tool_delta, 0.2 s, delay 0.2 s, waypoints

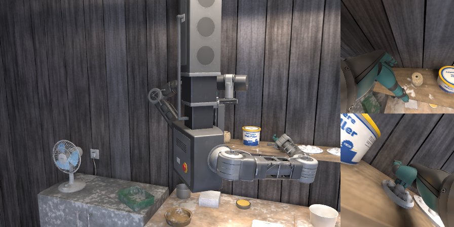R 689 505 1652, 25 77 59, 30 -64 71, 0, tips 55 91 68, 21 74 126, 4 75 125, -13 74 122. L 279 241 1706, 28 96 7, 14 3 -99, 96, tips 15 12 123, 21 -106 124, 4 -106 125, -13 -107 122. Base. Camera 952, 0 17 99, 100 1 0

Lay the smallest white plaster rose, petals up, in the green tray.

R499459466499500500500t500500500i500500499m500496499r500500500 L500500500 B500500500
